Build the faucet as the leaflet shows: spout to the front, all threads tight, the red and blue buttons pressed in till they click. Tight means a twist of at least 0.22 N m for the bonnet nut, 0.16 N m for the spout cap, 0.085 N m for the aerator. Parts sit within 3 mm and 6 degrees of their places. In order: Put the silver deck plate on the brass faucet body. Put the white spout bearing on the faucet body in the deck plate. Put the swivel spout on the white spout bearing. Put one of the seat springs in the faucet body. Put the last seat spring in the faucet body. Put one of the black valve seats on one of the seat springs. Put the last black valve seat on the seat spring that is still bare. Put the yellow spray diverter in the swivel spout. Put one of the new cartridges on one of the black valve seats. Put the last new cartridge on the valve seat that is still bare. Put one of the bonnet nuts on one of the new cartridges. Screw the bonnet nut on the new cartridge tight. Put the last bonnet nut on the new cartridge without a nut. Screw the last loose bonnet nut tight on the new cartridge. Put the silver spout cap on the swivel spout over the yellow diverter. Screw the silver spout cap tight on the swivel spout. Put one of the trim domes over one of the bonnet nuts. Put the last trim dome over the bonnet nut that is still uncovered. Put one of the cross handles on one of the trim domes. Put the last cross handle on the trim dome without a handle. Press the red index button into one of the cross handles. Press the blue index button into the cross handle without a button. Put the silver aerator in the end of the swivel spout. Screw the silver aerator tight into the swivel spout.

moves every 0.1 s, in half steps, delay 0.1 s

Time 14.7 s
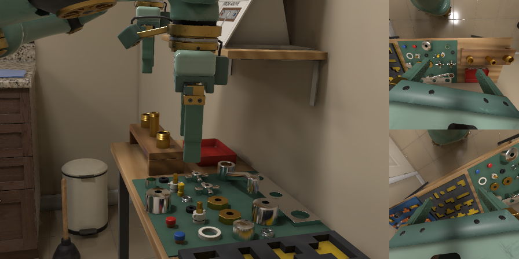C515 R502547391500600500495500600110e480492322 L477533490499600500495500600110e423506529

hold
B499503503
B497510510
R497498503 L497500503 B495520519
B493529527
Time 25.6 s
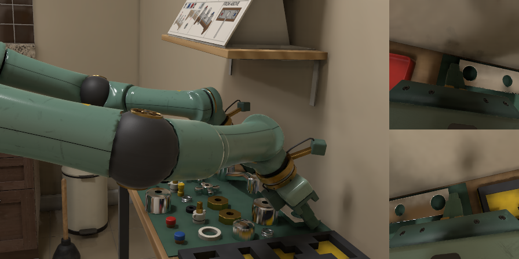C515 R563598437559579518529500404000e486541372 L541597505559579518529500404000e441554522

R496498509 L502498491
R495498512 L503498489
R494498516 L504498484500500500500
R493498519 L505498480
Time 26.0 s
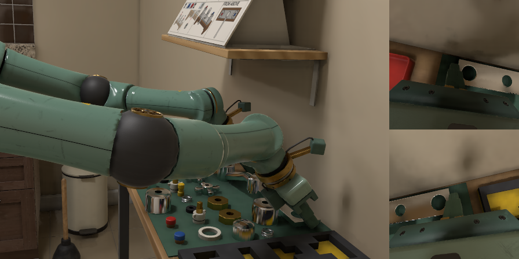C515 R563598438559579517528499404000e486541373 L541597505559579519530501405000e442554522

R492498521 L504498478
R492498521 L503500476
hold
hold
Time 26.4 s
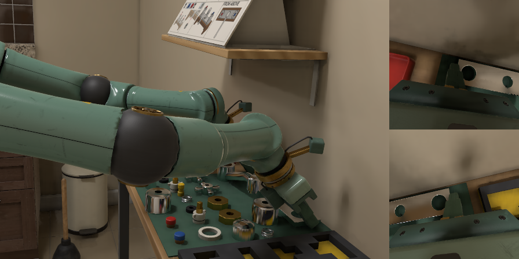C515 R563598438560579515527498404000e486541374 L542597504558579521531503405000e442553520

R492494521 L503494476
R490484522 L503486476
R488470522506494498500 L503470474494504495500
R485458521507494494500 L500456471495504491500
R483446522508496491500 L496446472497504488500
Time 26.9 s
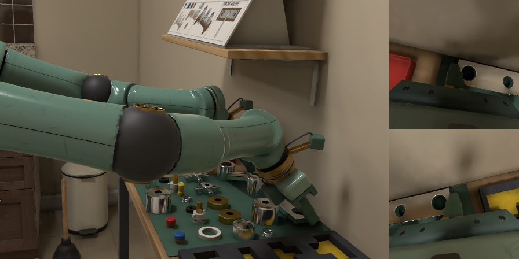C515 R563595438560578515527498404000e486540373 L542594505558578522531503405000e442552521

R483436522509494489500 L496436472496506485500
R474436518509494487500 L489434468497506484500
R460440514509494489500 L475438466497504484500
R444454508508494491500 L455454459
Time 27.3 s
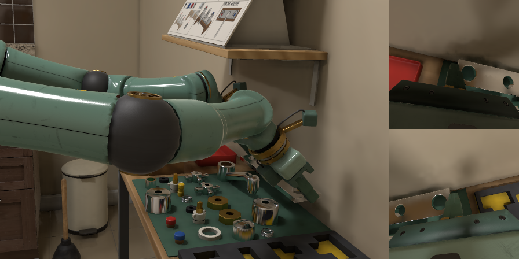C515 R561585438566573517527498404000e486535367 L541584504564573523531503405000e441551526

R423474502 L434474453494506493500
R410488497 L423488452
R407492496 L419492451
R408490493 L419490451
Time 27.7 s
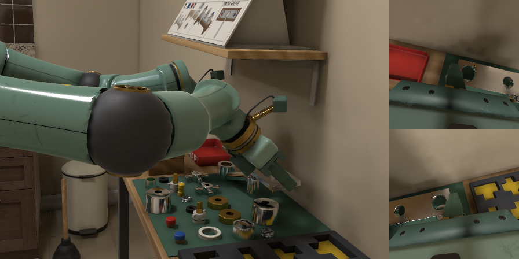C515 R547577434570569518526498404000e484532356 L526576500568569525532503405000e436554533

R408484493504492505500 L419486451492506500500
R410478493502492508500 L420478453490506503500
R413470494503494510500 L422472454492506507500
R415466494501494512500 L423466458490504509500
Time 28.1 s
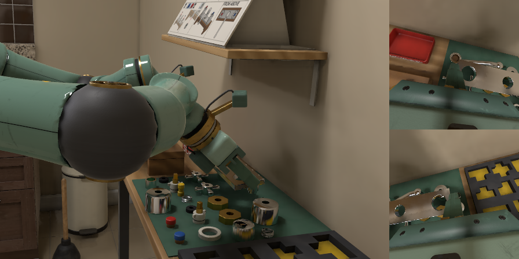C515 R529574428569570518527498404000e481529347 L509573494567570524531503405000e432556538

R417462493501494512500 L425462457490504509500
R419462492501494512500 L426460459490506507500
R419462492501494512500 L426460459490506507500
R427466494501494510500 L435466463492504509500
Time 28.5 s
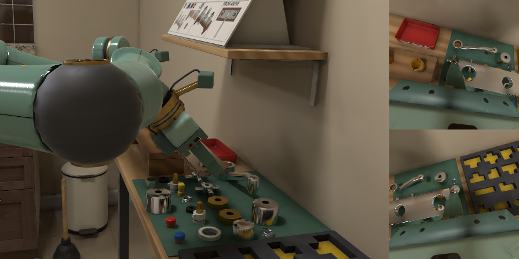C515 R513567423564575516527498404000e478523342 L492565489562575522531502405000e433549540

R446474499502494508500 L451474468493504506500
R466484506502494506500 L472484475493504504500
L488492481
R492494515505494503500
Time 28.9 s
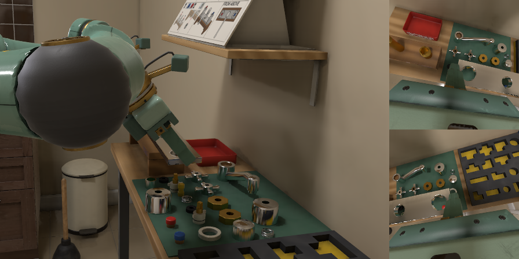C515 R502562419560578515527498404000e476519340 L482560486558578521531503405000e434536542

R494496514
hold
B500502500
B500510500
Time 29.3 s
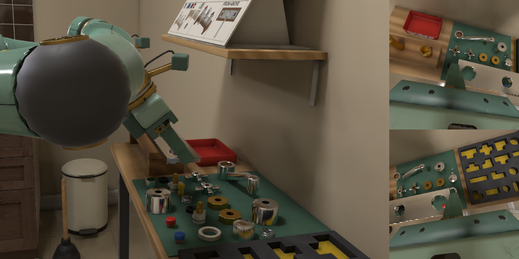C515 R502561419559579516528498404000e476519339 L481560485558579521531503405000e434536542

B500520500
B500529499
B500538499
B500546499
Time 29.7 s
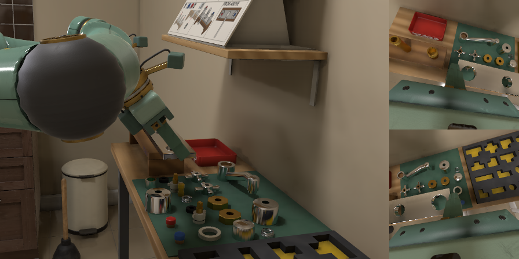C515 R499561427559579516528498404000e473519347 L479560493558579521530503405000e432535550

B501552499
B501557500
B500561500
B500564499
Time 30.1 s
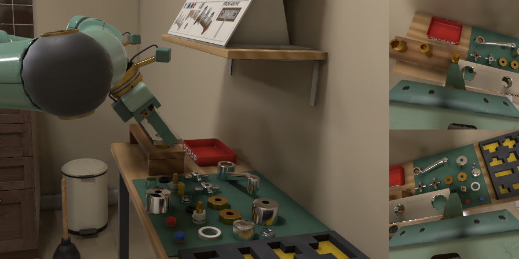C515 R493561448559579515527498404000e467519368 L473560515558579521530503405000e425536572

B501563499
B501561499
B500558499
B500553499
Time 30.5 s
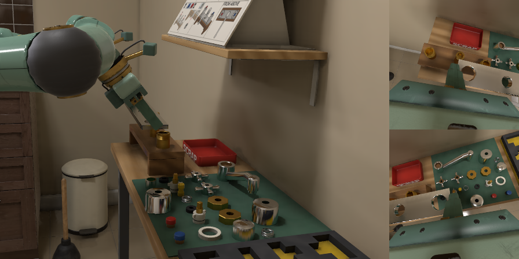C515 R485561472559579515527498404000e459519395 L465560538558579521530503405000e418536598

B500547499
B500539500
B500529500
B500520500
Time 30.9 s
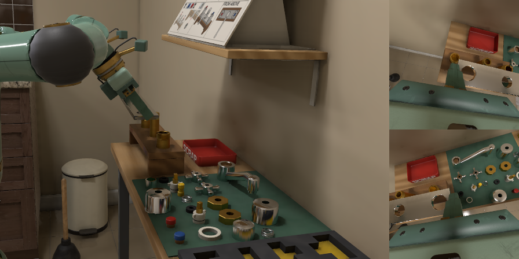C515 R479561493559579515527498404000e452519414 L459560559558579520530503405000e412536618

B500510500
hold
hold
hold
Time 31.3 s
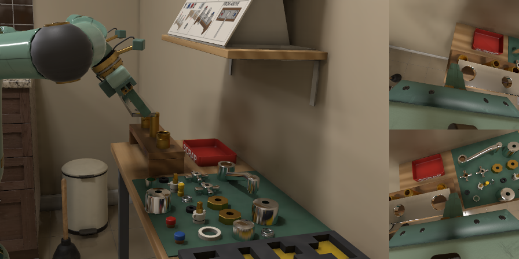C515 R477561500559579515527498404000e451519420 L457560566558579520530503405000e410536623

hold
hold
hold
R498498515 L502500485
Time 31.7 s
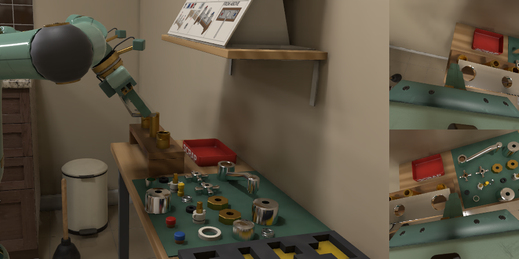C515 R477561500559579515527498404000e451519420 L457560566558579520530503405000e410536623

R509502522 L512504492
R523506529 L524510497
R537510535 L537514504
R544510537 L543516506
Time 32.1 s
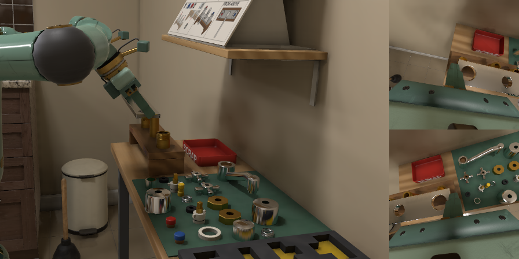C515 R480563501559579515527498404000e452520421 L460561567558579520530503405000e410539623

R537508533 L538514501
R523506529 L526510497
R507506523 L511506488
R497504518 L502506485
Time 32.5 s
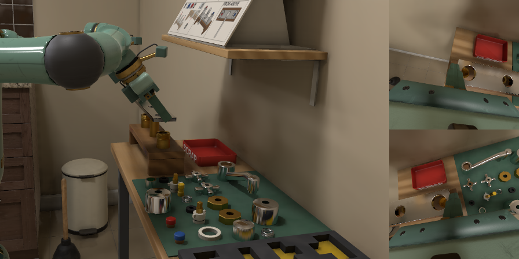C515 R489565505559579515527498404000e454522425 L468564571558579520530503405000e409547622

R494504514 L497506482
R494504514 L497506482
R492502515 L499504482
R492500515 L499502482
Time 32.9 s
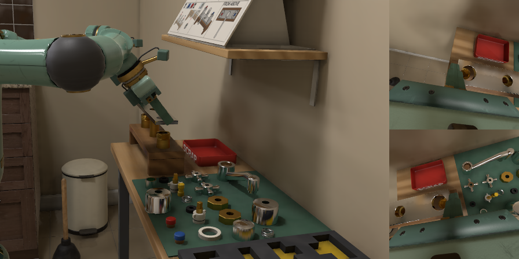C515 R490567505559579515527498404000e454523425 L468566571558579521530503405000e408549622

hold
L499500482
hold
hold
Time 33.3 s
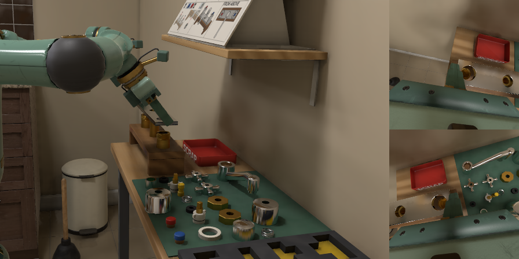C515 R490568505560579515527498404000e454524425 L469567571558579521530503405000e408549622

R494500514 L499500482
R494510514 L499508482
R493518512 L500518479
R493520512 L501524481
